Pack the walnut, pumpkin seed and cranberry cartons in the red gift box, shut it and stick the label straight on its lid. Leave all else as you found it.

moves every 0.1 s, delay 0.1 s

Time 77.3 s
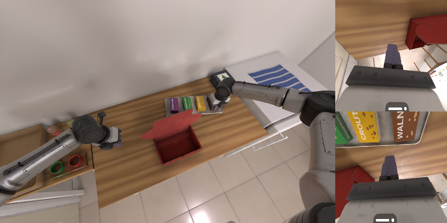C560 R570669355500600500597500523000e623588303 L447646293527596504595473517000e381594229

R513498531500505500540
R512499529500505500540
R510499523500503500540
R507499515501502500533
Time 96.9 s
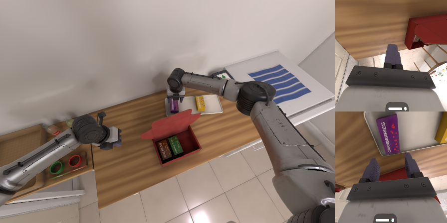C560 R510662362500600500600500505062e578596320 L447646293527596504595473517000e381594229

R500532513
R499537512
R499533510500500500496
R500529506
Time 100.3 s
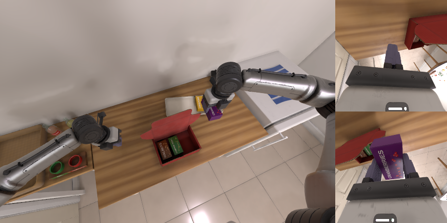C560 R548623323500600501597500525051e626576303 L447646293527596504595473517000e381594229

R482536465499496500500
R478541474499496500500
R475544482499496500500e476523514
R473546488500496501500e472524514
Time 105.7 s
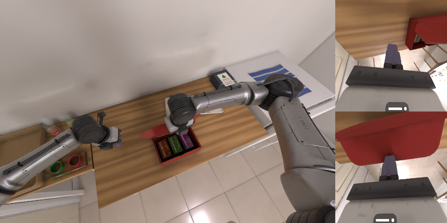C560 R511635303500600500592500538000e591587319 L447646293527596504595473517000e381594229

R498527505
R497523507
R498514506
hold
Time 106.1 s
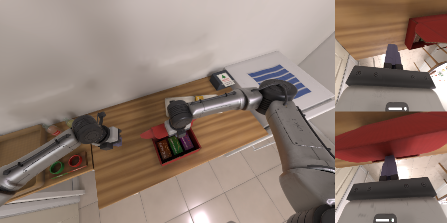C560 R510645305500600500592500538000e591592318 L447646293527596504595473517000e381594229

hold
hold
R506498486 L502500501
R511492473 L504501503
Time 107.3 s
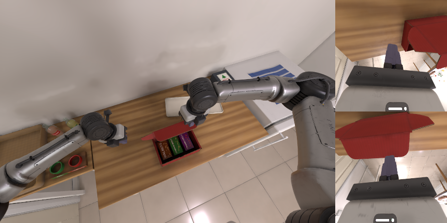C560 R524623310493600495590508544000e607580315 L452647296527596504595473517000e384595234

R537501540499498503500 L507501504
R539505538499498502500 L507502504
R540510535499498502500 L507502504500499500500
R539515533499497503500 L507501505
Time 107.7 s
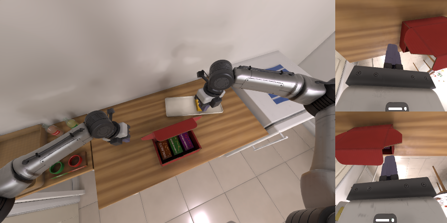C560 R540624328489599492588513546000e621578306 L455647298527596504595473517000e386596237

R538523529499497504500 L506501505
R532530523498497504500 L506501505
R512539510498496505500e504507495 L506502504
R491543498498495505500 L506501504
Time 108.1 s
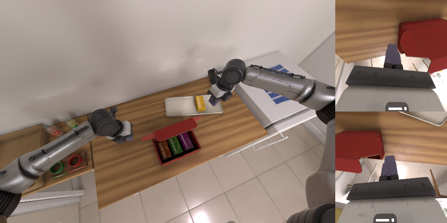C560 R555635339484598489585520549000e630580300 L458648300527596505595473518000e388597239

R481535495498496505500 L505501503
R483523497498497504500 L503501502
R491511500499498503500
R497503501 L501500501
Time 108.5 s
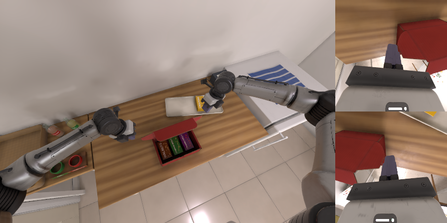C560 R548648338478596484580527553000e626585301 L460649302527596505595473518000e390598241

R500500501 L501500500
hold
hold
hold
R494500490 L511500497
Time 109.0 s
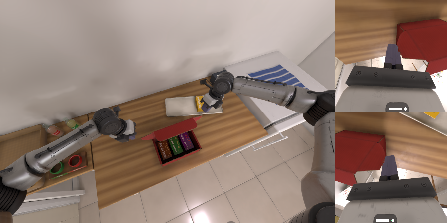C560 R548648338477596484580528554000e626586302 L460649302527596505595473518000e390598241

R489501482 L521501494
R490501483500499500500 L520501494
R493501489 L512501496
R497501489 L509501494
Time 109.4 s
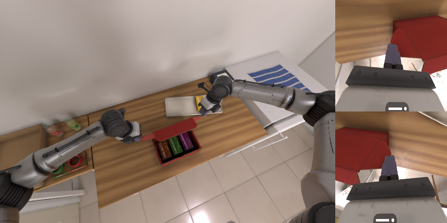C560 R545649332477596484579528554000e625587302 L467649300527596505595473518000e393599244

R500502485 L510502489
R499503478 L515503484e502502501
R497503475 L519503483
R492503475 L523503487
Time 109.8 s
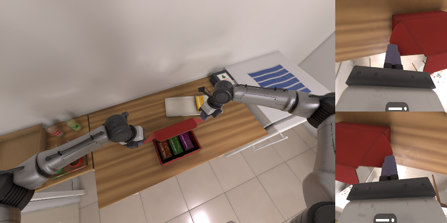C560 R545650325478596485579527554000e628586300 L471650294526596504595473518000e393600244

R488502477 L524503491
R485502481 L523503496
R484502484 L521502499
R488501487 L517501499
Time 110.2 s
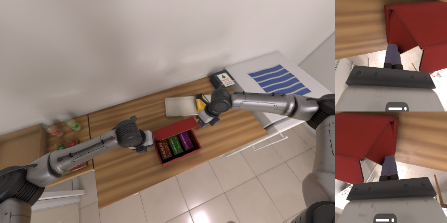C560 R540650316478596484579527554000e627588300 L481651291527596505595473518000e397602247

R494501488 L513501495
R500506485 L511505489
R505511482 L509511483
R507515481 L508515481
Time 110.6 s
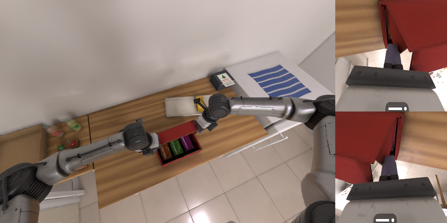C560 R539652310477596485579527554000e627589300 L486652288527596505595473518000e401604249

R506518482e505502495 L507517482
R506522484 L507521484
R506524485 L506524485e503513494
R505524486 L505525487e503512494
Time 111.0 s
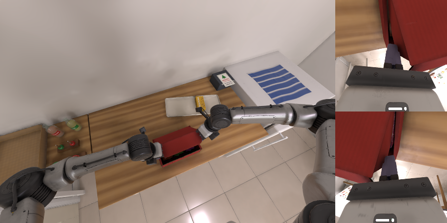C560 R542660303477596485579528554000e629591297 L489660281527596505595473518000e402610246

R503521490 L504522491e503511495
R502514495 L502514495
R501507498 L501507498
hold
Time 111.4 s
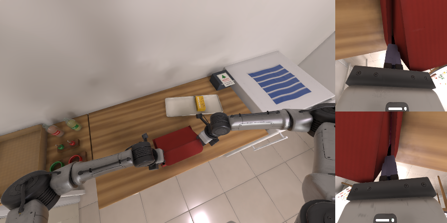C560 R543668299477596484579528554000e629594296 L490668278527596505595473518000e403614244

hold
hold
R502506498 L489492496500502500540
R505512496 L478482491501506502540
R505515496500501500500 L471474484505518505540
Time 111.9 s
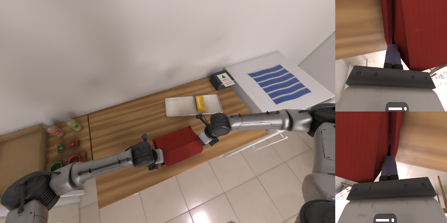C560 R544669299477596484579528554000e629594296 L489667277527596505595473517000e401614243

R503513499 L474470481508531509540
R502510501 L491469487509538511540
R501507501 L511470498508539511540e515467532
R501504501 L530476509505535510540e534471544
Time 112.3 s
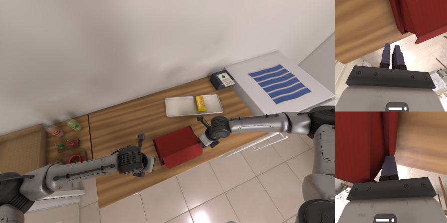C560 R545674298477596485580528554000e630596295 L480655270518598506596484477014e394601244

L541483517503531509540
L547489522503527508540
L548494523503525507540
L548499523502525507540
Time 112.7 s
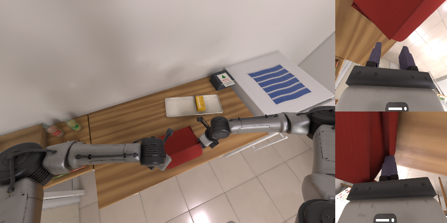C560 R545674298476596485579528554000e630596295 L496647277507600506575499434050e412592262

L546502522501525507500
L537502517500522506500
L527500512500518505500
L514499506501510503500
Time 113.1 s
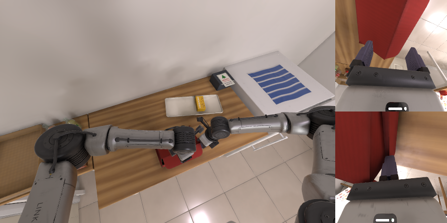C560 R545674298476596485579528554000e630596295 L515647286499600506547506412086e435588273

L506499503
hold
L500500500500500499500
hold
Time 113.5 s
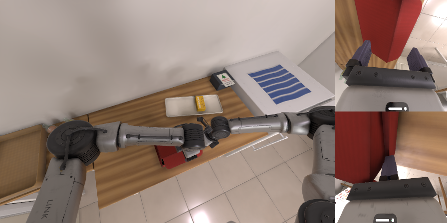C560 R545674298476596485579528554000e630596295 L519647288496600507538508408090e440587275

hold
L500512499
L500524499e503511498
L500530498499500500500e503515497
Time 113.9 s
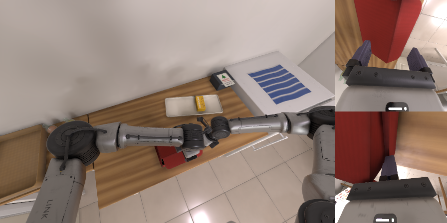C560 R545674298476596485579528554000e630596295 L519649288497600507538508408090e440589274

L499529499e503515497
L500525499
L500519500501500500495
L499512501506500502500
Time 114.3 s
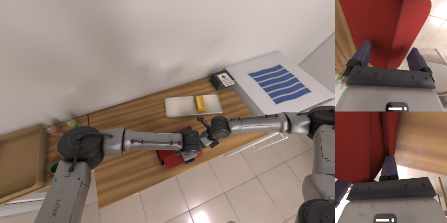C560 R545674298476596485579528554000e630596295 L519661287497600506538507408090e442594273

L498508503512500505488
L498505504514500506500
L498504504514500506481
L498504505514500505500
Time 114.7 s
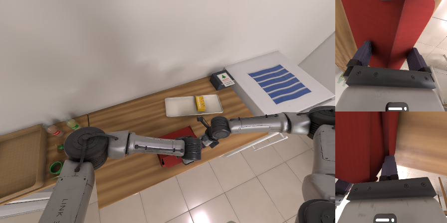C560 R545674298476596485579528554000e630596295 L518665288491598520537522410084e444595273

L498504505515500505490
L498503505515500506490
L498503505515500506490e510506499
L497502507515500506500e508512497
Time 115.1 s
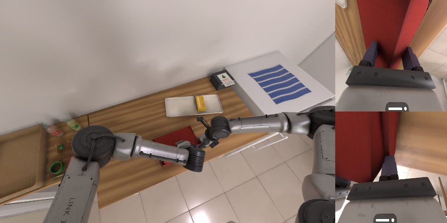C560 R545674298476596485579528554000e630596295 L517666290483590541534544417061e449595274

L497501506514500506497e506516495
L498501505510500504500e503510497
Le501504499
hold
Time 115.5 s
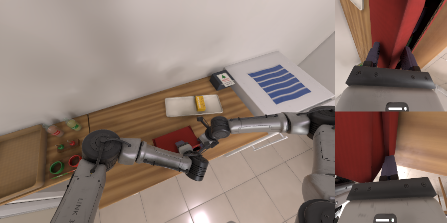C560 R545674299476596485579528554000e630596295 L517667292477579557530561427053e452600273

L499500501
L499500501499499500500
L499501500496499499500
L499502500493500497497
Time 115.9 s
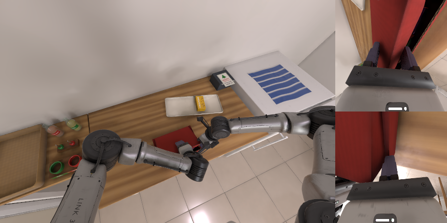C560 R545674299476596485579528554000e630596295 L517666292477579557530561427053e452600273

L500503500491500497500
R502501500 L500503500490500497500
R507489502 L500504499489500495496
R515474505 L500505498488499494508
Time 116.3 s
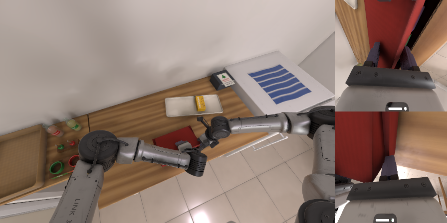C560 R545674299476596485579528554000e630596295 L517667292480586547532552421051e449600272

R523462510 L501504497487499494500
R527459512501499500524 L502503497487500494500
R525466513505495501500 L502503497487500494500
R520475515511491503500 L501503496486500495500
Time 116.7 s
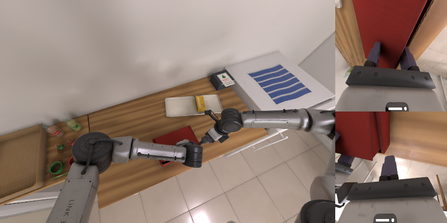C560 R554660302477596485579527554000e638586289 L517668291487594532536535413053e445602271

R516483519514489504500 L501502496486500495500
R515487522515489503500 L502504495487500494509
R516491525515489502500 L502506493489500495500
R516494529515488502500 L502508493491500496504e498505497
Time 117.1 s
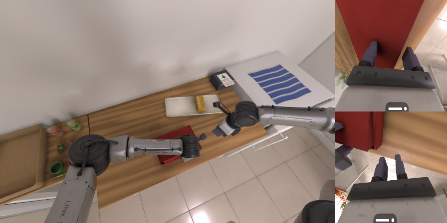C560 R562651310473596500569519570024e645578282 L518669289494599514538515409067e442604270

R516496531516488502500 L502510493492500497500
R517498532516489501500 L502510495494500498500
R518500532516490500500 L501511497495500498500
R518501533516490499500 L501508498496500498500
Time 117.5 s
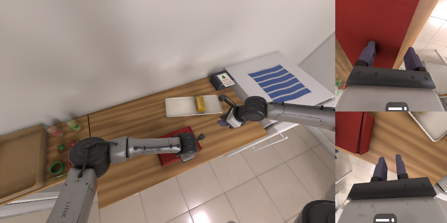C560 R569649324469594517555503583024e648575277 L519672288498600504539504408072e442606269

R519502534516490498500 L500491498497500499500
R519503534516490498500 L500471498498500499508
R519503534516490498500 L495456499500500500500
R520504534516490497500 L489450498
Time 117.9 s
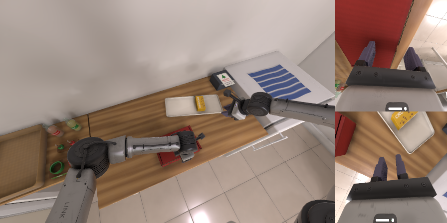C560 R576650338467588534542482589024e649574276 L519668287500600500539500408071e441605269

R520504533516491496500 L475457494502500501500
R520505532517491495500 L460468490502500501500e460476496
R520505532517491495500 L450481487501500501500
R520504533516492495500 L447489487501500501500
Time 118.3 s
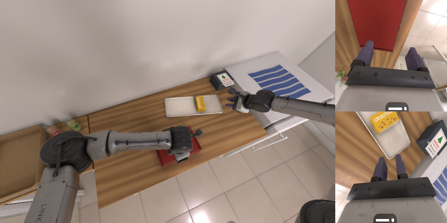C560 R585651353465580549527458587024e648575277 L508650284499600502539503408080e429594270

R521503533516493494500 L446495486502500501500
R521504532517493494500 L445497486
R521503532517493493500 L445496485501500501500
R522502533517493492500 L447495486501500501500
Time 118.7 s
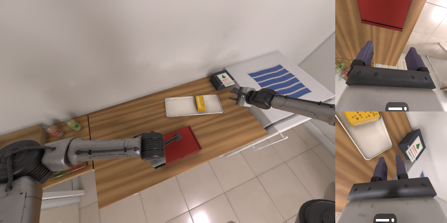C560 R594653367465569564513436576024e647578279 L485646278498600505539505408080e407590260

R521501533516494492500 L458494489501500501500e463487471
R520501532516495492500 L470494492501500501500e475487479
R520500533517495491500 L484496496
R521501531516496491500 L493498499
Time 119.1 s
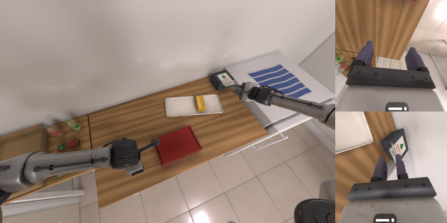C560 R602654381465555575497419558024e644585282 L467644273497600507538507408080e391585247

R517499525513498493500 L498499500
R512498518509499495500
R507499510505500497500
R503499505503500499500
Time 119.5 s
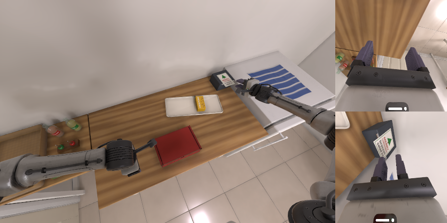C560 R609654392466544583486410542024e640595283 L465643273497600507538508408080e390584246

hold
hold
hold
R498516504
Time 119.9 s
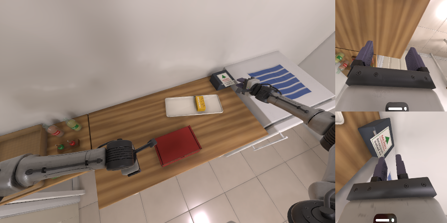C560 R610654393466542584485409539024e640597283 L465643273497600507538508408080e390584246

R497531508
R494535511
R494529514
R494520517
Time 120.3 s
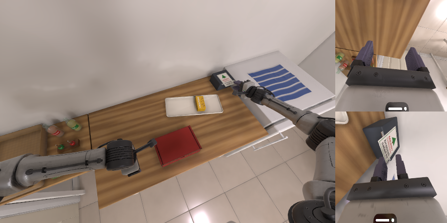C560 R609664396466542584485409539024e634604286 L465643273497600507538508408080e390584246

R493512520
R493505519
R494501515
R497500508
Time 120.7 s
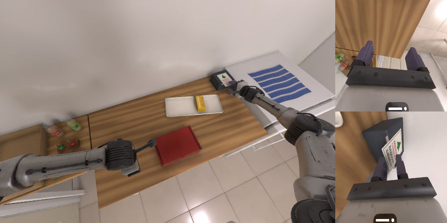C560 R606670404466542584485409539024e623609294 L465643273497600507538508408080e390584246

hold
hold
R500500500500500500476
hold
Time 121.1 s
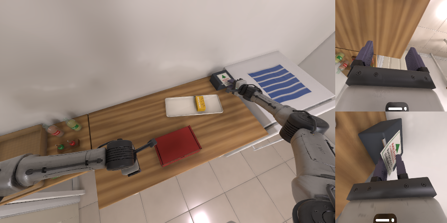C560 R605670406466542584485409539024e620610296 L465643273497600507538508408080e390584246

hold
hold
hold
hold
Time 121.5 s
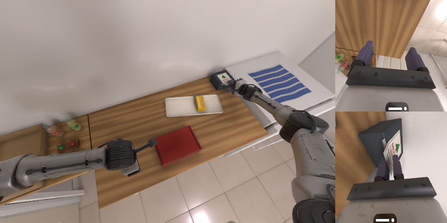C560 R605670406466542584485409539008e620610296 L465643273497600507538508408080e390584246

hold
hold
R502492496
R503483492
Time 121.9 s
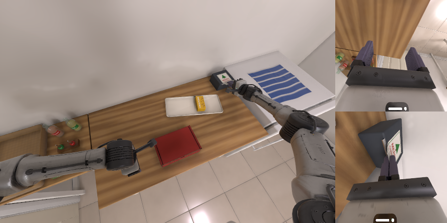C560 R605670406466542584485409539000e620610296 L465643273497600507538508408080e390584246

R505477487
R506471486
R507462484
R506456480
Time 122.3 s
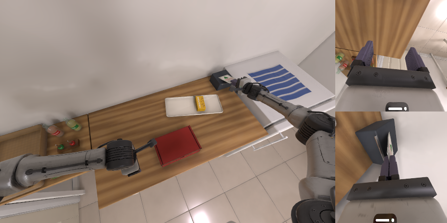C560 R607661401467542584485409539000e631602291 L465643273497600507538507408080e390584246

R499456478498500499500
R489460477497499498500
R474471477496499499500
R461484477496500499500
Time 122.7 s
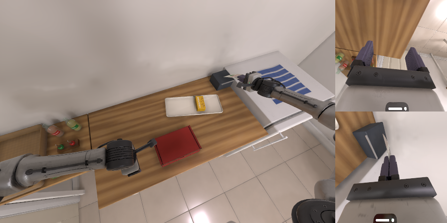C560 R606642392467544583483410541000e643586283 L465643273497600507538507408080e390584246

R452493479496500499500
R449498482497499499500e495499508
R448501484497499499500
R448502485497500499500
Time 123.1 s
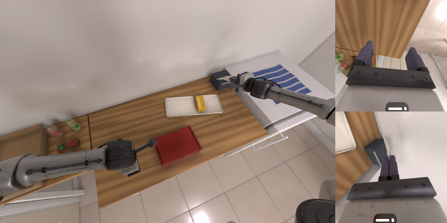C560 R588638383468550581481413546000e644581283 L465643273497600507538507408080e390584246

R448505484497500499500
R448505485498499499500
R448506486498499499500
R448506486497500500500
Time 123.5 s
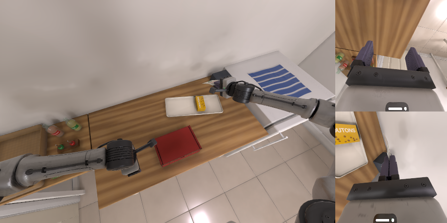C560 R565639376469553579480415549000e638586289 L465643273497600507538508408080e390584246

R448507486497500500500
R449507486498500499500
R449506486498500499500
R449506486498500499500
